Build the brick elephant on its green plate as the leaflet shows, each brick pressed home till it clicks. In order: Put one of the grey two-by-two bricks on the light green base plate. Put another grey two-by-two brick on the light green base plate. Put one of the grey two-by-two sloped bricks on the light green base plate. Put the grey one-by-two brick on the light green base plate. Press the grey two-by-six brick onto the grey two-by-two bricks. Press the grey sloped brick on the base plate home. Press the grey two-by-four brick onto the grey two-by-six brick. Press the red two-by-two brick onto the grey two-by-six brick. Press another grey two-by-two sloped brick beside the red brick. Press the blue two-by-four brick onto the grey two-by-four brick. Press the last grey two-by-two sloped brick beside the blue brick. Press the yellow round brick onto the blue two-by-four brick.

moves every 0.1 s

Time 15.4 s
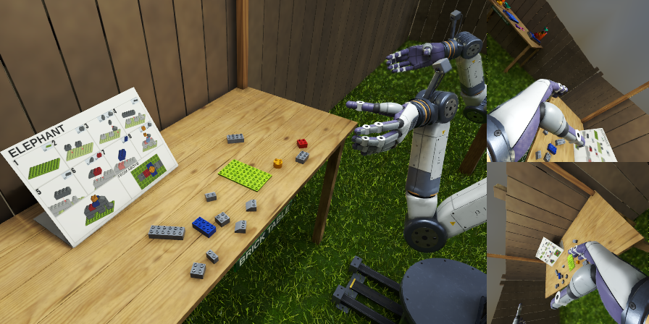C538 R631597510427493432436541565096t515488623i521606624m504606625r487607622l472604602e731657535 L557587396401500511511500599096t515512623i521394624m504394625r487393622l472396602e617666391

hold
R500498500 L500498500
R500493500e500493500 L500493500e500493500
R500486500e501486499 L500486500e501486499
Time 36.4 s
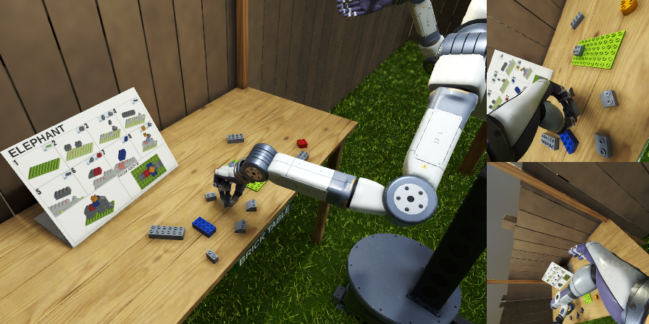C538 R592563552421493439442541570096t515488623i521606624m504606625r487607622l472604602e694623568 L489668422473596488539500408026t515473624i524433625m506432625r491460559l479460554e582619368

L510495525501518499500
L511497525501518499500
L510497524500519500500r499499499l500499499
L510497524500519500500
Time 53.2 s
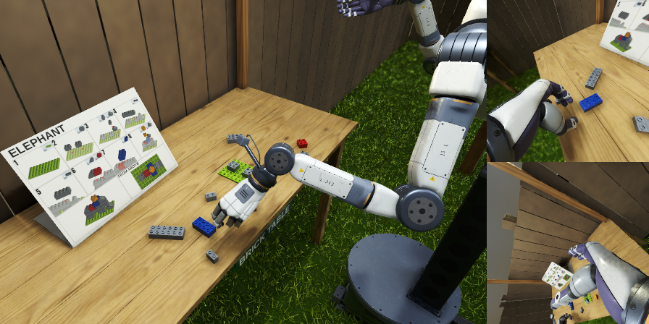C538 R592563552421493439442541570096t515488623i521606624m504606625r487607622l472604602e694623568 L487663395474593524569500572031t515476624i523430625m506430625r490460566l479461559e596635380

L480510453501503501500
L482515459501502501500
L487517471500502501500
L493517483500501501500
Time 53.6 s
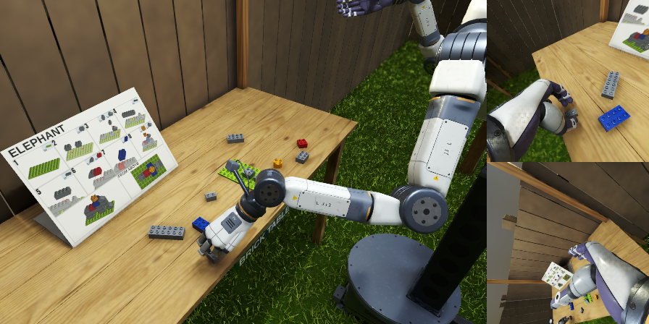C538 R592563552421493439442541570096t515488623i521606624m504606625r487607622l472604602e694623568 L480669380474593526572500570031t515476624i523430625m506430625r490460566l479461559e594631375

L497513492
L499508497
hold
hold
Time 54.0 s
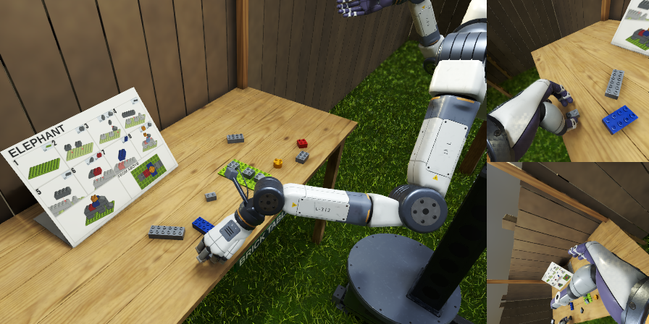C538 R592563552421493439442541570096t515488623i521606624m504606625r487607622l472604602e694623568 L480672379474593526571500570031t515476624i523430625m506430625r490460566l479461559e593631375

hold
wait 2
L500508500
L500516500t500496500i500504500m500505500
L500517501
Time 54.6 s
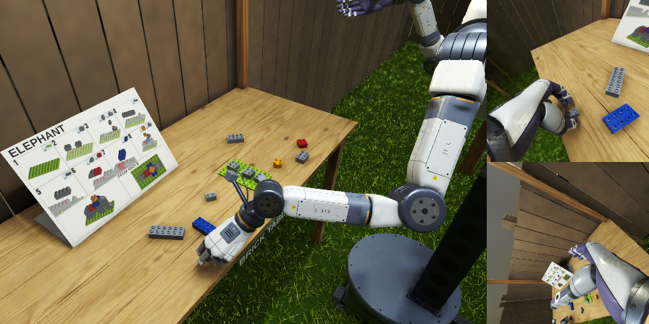C538 R592563552421493439442541570096t515488623i521606624m504606625r487607622l472604602e694623568 L480675379474593526571500570029t515475624i523431625m506431625r490460566l479461559e594632376

L500512501t500496500i500504500m500505500
L500506500t500497500i500504500m500505500
Lt500497500i500504500m500505500
Lt500497500i500504500m500505500
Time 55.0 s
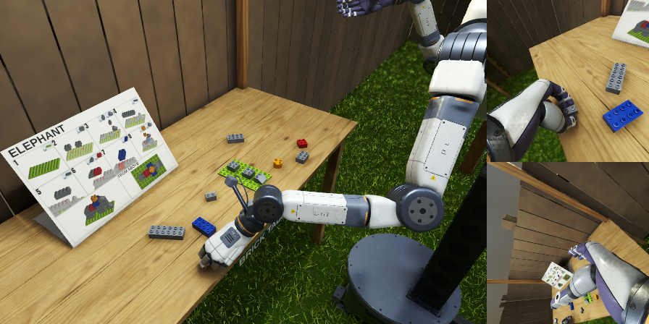C538 R592563552421493439442541570096t515488623i521606624m504606625r487607622l472604602e694623568 L480678379474593526571500570018t515471624i523437625m506438625r490460566l479461559e594632377

Lt500497500i500504500m500505500
Lt500497500i500504500m500505500
L501499501t499501500i500504500m500500499
L501490502500501500500m500499500e501496494
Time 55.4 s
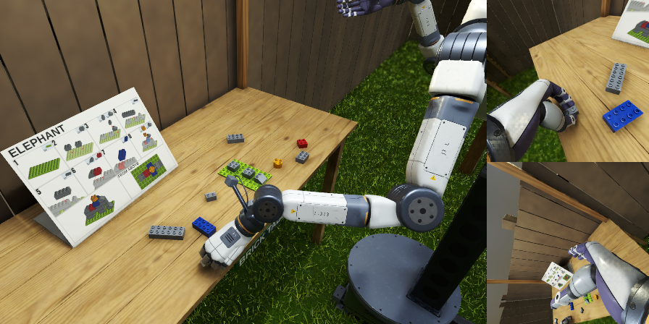C538 R592563552421493439442541570096t515488623i521606624m504606625r487607622l472604602e694623568 L480678379474593526571500570014t515470625i523441626m506442626r490460566l479461559e594632377

L502481505500503500500t501487496i499505498m500506497r500500499l500500499e502494489
L505475513500509500500t503473491i498509496m499513495r500500497l500500498
L509476522500515500500t505466485i498514494m499517492l501500497
L512481529500519500500t504468486r500500497l501499497
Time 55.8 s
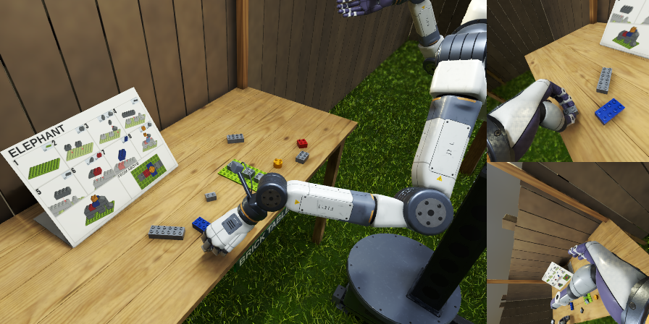C538 R592563552421493439442541570096t515488623i521606624m504606625r487607622l472604602e694623568 L482669384477593529580501561010t515467624i523442625m507442625r490460564l479461557e595629372

L514489533500519500500i497516494m498517491r500500497
L515494536500519500500i496515494r500500497l501499498
L515496537501519500500m495518491r500500497l500500498
L514496537501519500500e502491490
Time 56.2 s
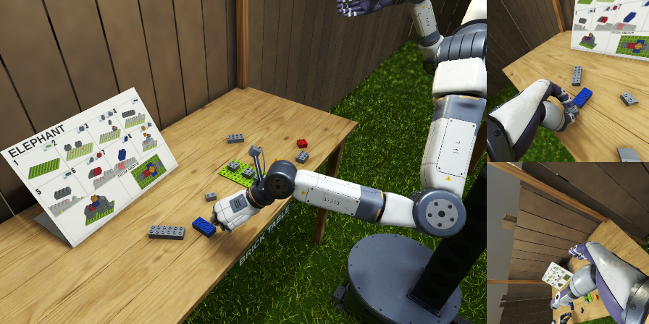C538 R592563552421493439442541570096t515488623i521606624m504606625r487607622l472604602e694623568 L489665399486593534593501536010t516467624i523442625m509442625r490460560l479460554e598627367

L515497536500519500500r500499497l500500498e499490491
L515497537500519500500e497491492
L515498537500518500500e495492494
L514497537501518500500m499516491r499499498l500499499
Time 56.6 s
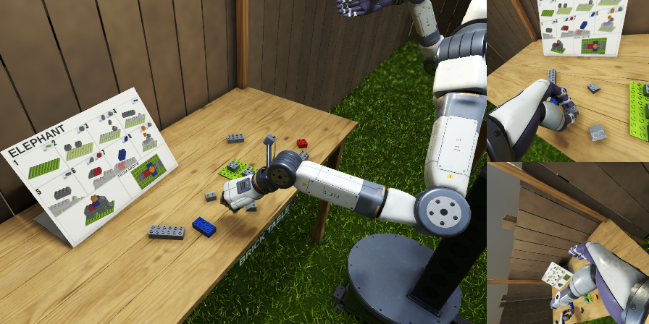C538 R592563552421493439442541570096t515488623i521606624m504606625r487607622l472604602e694623568 L495664415495593536600501510010t516467624i522442625m506443625r490459558l479460552e597623364

L514497537501519500500
L515497537500519500500
L514497536500518500500t502468485i498514494m495517490r500498499l500499499
L514497537500518500500
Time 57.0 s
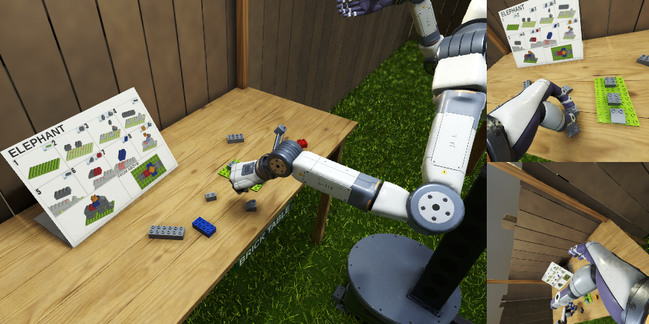C538 R592563552421493439442541570096t515488623i521606624m504606625r487607622l472604602e694623568 L502663431505593536598501482010t517467624i523443625m508443625r490458556l478459551e592620363

L515498537501519500500
L515501537501519500500m501515493
L514506535500518500500
L512510531500517500500
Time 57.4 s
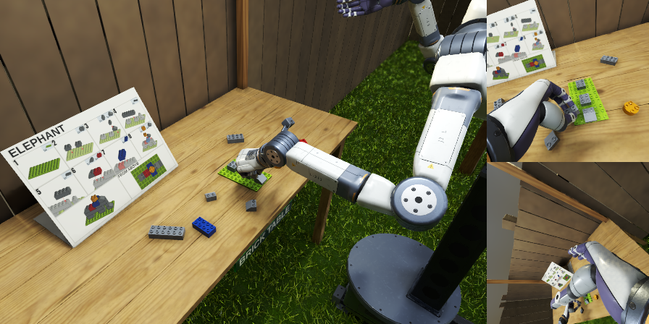C538 R592563552421493439442541570096t515488623i521606624m504606625r487607622l472604602e694623568 L508664447515593534590501456009t518466624i522441625m505444625r490457556l478458551e585618365

L509514525501514500500t500469486m500516491
L506514516501509500500
L504511509500505500500
L502507504t498469486i498517493m505514493
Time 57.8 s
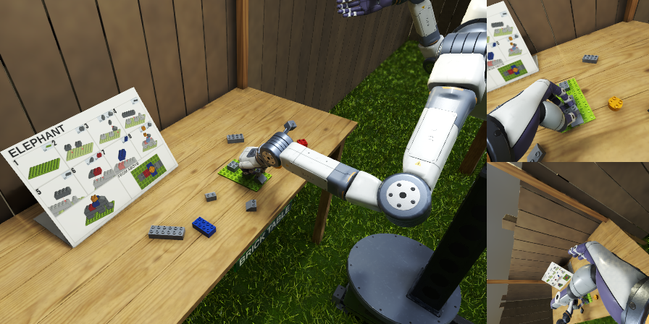C538 R592563552421493439442541570096t515488623i521606624m504606625r487607622l472604602e694623568 L512669454520593531582502443009t518466624i522441625m500445624r490457556l478458551e581619369

L501505502
hold
hold
Li498515494m496517490
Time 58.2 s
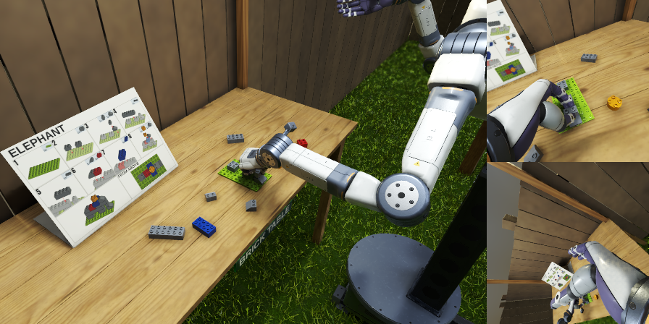C538 R592563552421493439442541570096t515488623i521606624m504606625r487607622l472604602e694623568 L512670455520593531582502443009t514467624i523443625m510442626r490457556l478458551e581620369

hold
Li498513494m495519489
hold
Lt507470487i499512495
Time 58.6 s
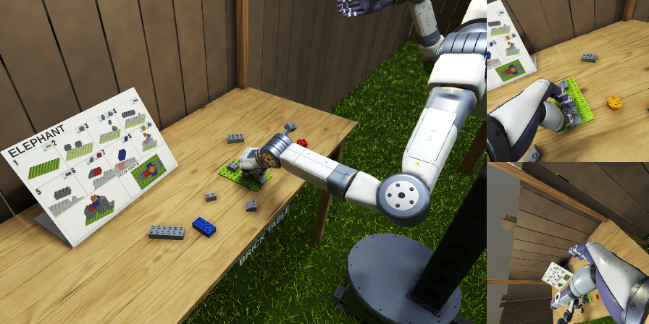C538 R592563552421493439442541570096t515488623i521606624m504606625r487607622l472604602e694623568 L512670455520593531582502443009t511466623i522443625m504441626r490457556l478458551e581620369

hold
hold
L499502499500497500500
L500502499499493500500
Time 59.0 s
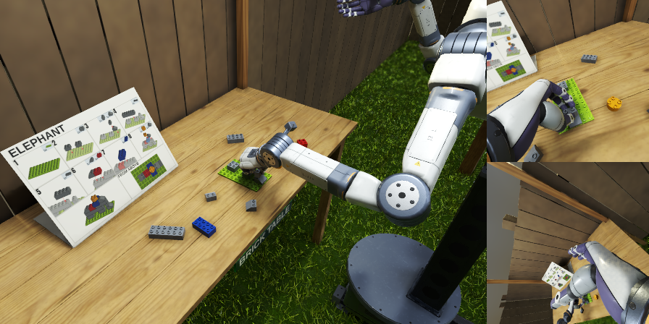C538 R592563552421493439442541570096t515488623i521606624m504606625r487607622l472604602e694623568 L512670455519593532583502444008t514466624i524444624m502443625r490457556l478458551e582620369

L500501500499490500500
L500501500499488500500
L500501500499489500500
L500501500499492500500
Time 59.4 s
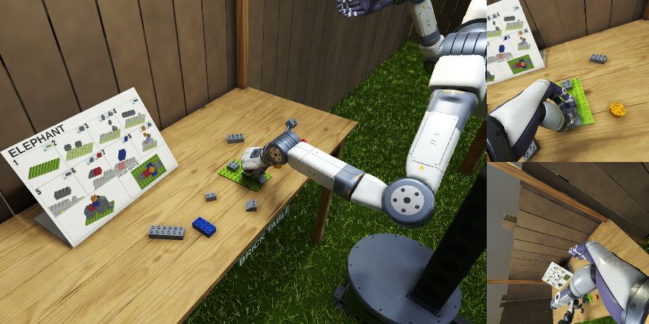C538 R592563552421493439442541570096t515488623i521606624m504606625r487607622l472604602e694623568 L512669455514593534590501457008t514466624i525443624m502443625r490457556l478458551e586623370

hold
hold
hold
Li496513494
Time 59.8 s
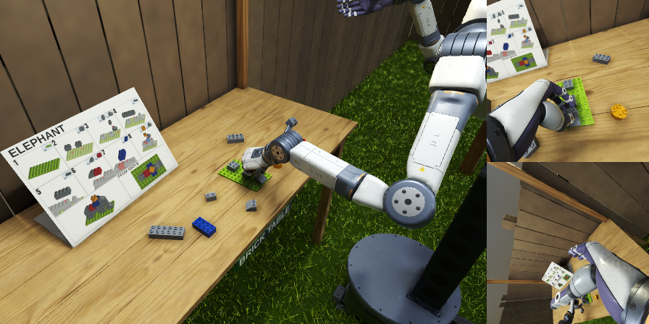C538 R592563552421493439442541570096t515488623i521606624m504606625r487607622l472604602e694623568 L512670455513593534592501460008t514466624i524443624m502444625r490457556l478458551e587624371

hold
hold
L500501500502504501500
L500501500505508502500
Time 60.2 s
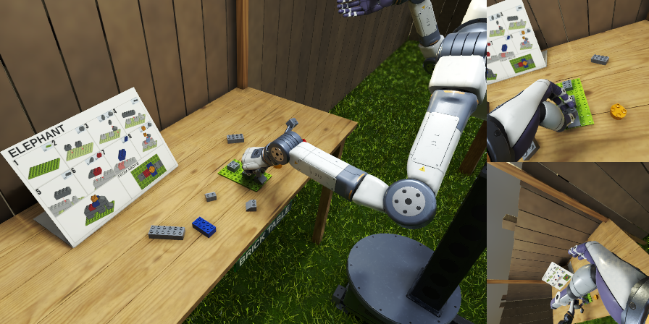C538 R592563552421493439442541570096t515488623i521606624m504606625r487607622l472604602e694623568 L512669455514593535590503457008t514466624i523443624m502444625r490457556l478458551e587624370

L500502499508511503500
L500502499509513503500
L500501499509514503500
L500501499509514504500
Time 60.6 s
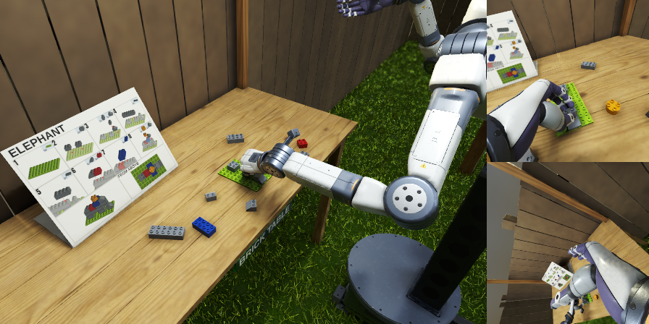C538 R592563552421493439442541570096t515488623i521606624m504606625r487607622l472604602e694623568 L512670455517588544580513442008t515466624i523442624m502444625r490457556l478458551e585620367

L499500499508511503500t502476491i499511496m503514492
L499500500506508502500t501479492i499510497m503513493
L500499501504505501500
Lm501512493
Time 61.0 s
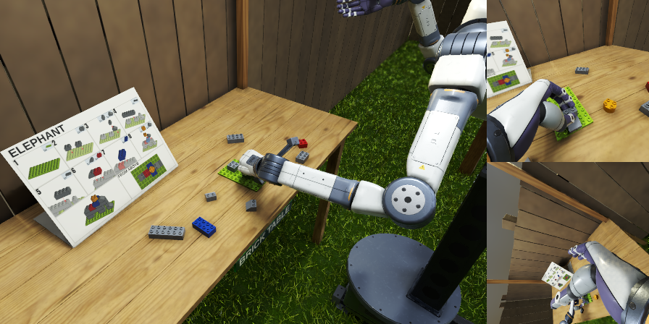C538 R592563552421493439442541570096t515488623i521606624m504606625r487607622l472604602e694623568 L512670455519585549573520435009t515467624i524443625m505444625r490457556l478458551e585622369

L500500500
hold
hold
hold
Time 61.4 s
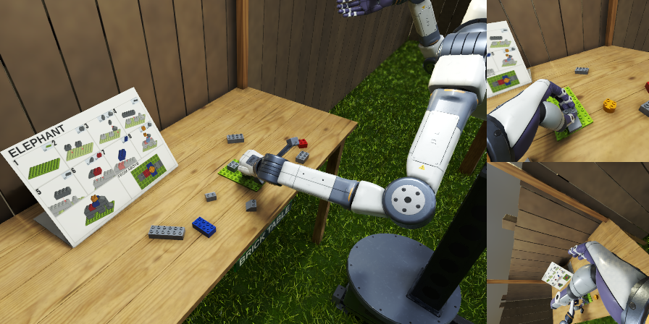C538 R592563552421493439442541570096t515488623i521606624m504606625r487607622l472604602e694623568 L512670455519585549573520435009t515467624i523444625m507443625r490457556l478458551e585622369

L501501500501503499500
L501502501502505499500
L500503501502504499500e496501503
L499503500
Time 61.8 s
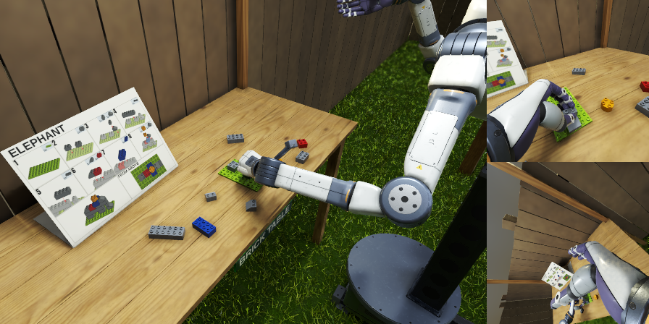C538 R592563552421493439442541570096t515488623i521606624m504606625r487607622l472604602e694623568 L512670456523584549570521432009t515467624i523444625m507443625r490457556l478458551e584622370

L498503498t502476491i498509496
L497503497t502473489i498511495m498515492
L497503498t503470487i497513494m498516491
L498503500t503469486m497517491
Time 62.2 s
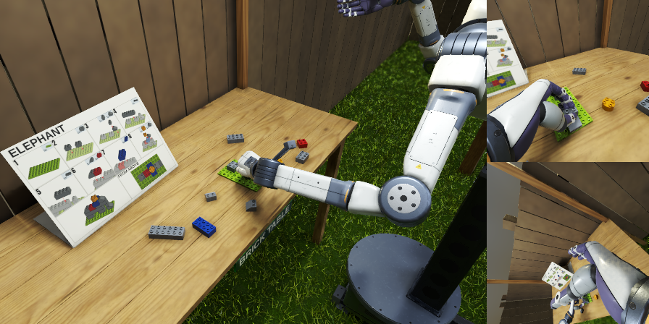C538 R592563552421493439442541570096t515488623i521606624m504606625r487607622l472604602e694623568 L511670455523584550570521432009t517467624i523444624m510443625r490457556l478458551e583622371

L501503500m495515492
L503503498i498512495
L502505499m497517491
L500506500
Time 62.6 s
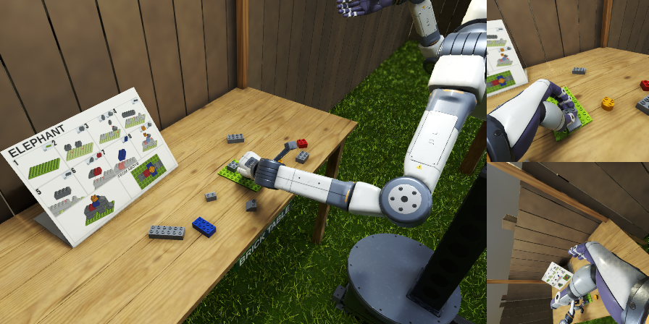C538 R592563552421493439442541570096t515488623i521606624m504606625r487607622l472604602e694623568 L512671455523584550570521432008t517466624i523443625m509443625r490457556l478458551e584623371

L499508500
L501510500
L501510501
Lt499469486m495516491
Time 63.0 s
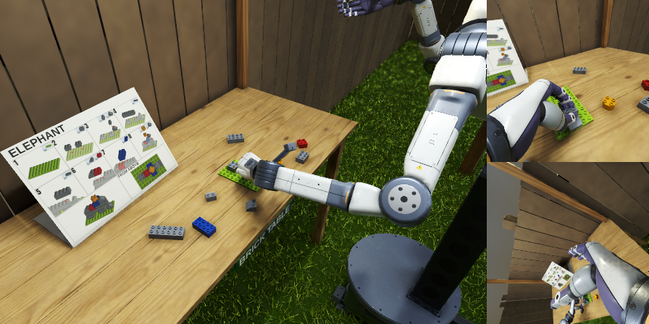C538 R593563551421493439442541570096t515488623i521606624m504606625r487607622l472604602e694623568 L511671455523584550570522432008t518467624i523443624m509444625r490457556l478458551e584623371

hold
hold
L501512501
L501514501
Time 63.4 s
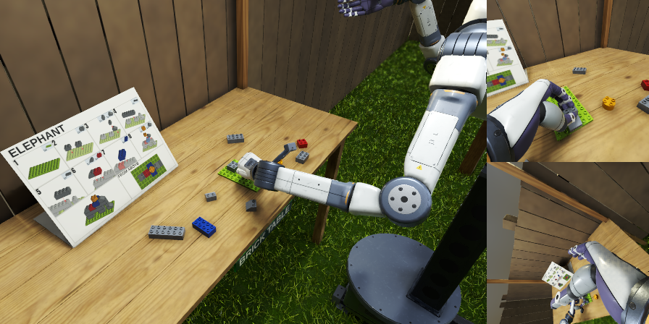C538 R593563551421493439442541570096t515488623i521606624m504606625r487607622l472604602e694623568 L511672455523583550570522432008t517466624i523443624m507444625r490457556l478458551e584623372

Lt502469486i498514494m498515492
hold
hold
hold
hold
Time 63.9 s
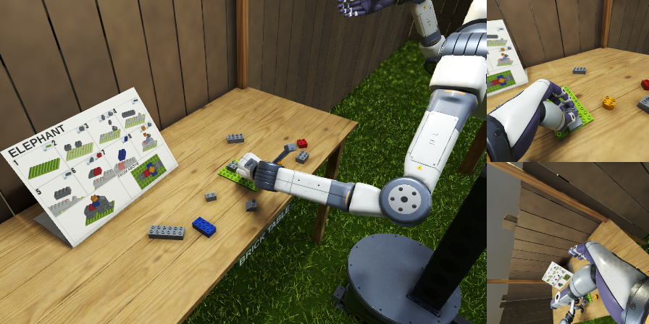C538 R593563551421493439442541570096t515488623i521606624m504606625r487607622l472604602e694623568 L511672455523583550570522432007t518466624i523442624m501445624r490457556l478458551e584624372

L501507501t500484495i499508498m504507497
L500501500t500501500i500501500m501500500
L500499501t500502500i500498500m499498500
L501498501t500504500i500496500m498497500
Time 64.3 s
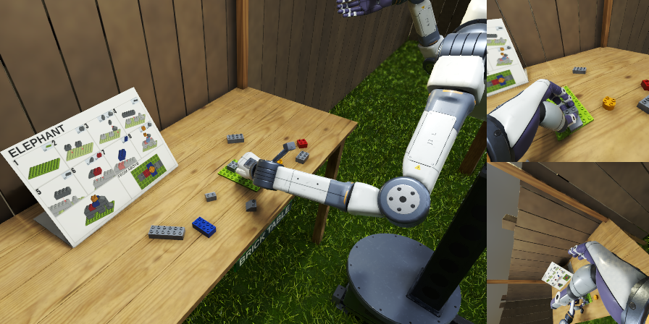C538 R592563552421493439442541570096t515488623i521606624m504606625r487607622l472604602e694623568 L511671455523584550570521432012t518469624i523441625m501443625r490457556l478458551e584623371

L501497500t499504500i500493500m499493500r500501502l500501501
L500494499t498501500i500496500m502495500
L499486499t498503500i500497500m503494500r500502506l501502505
L497477498500498500500t498503500i500497500m504495500r500501504l501501504
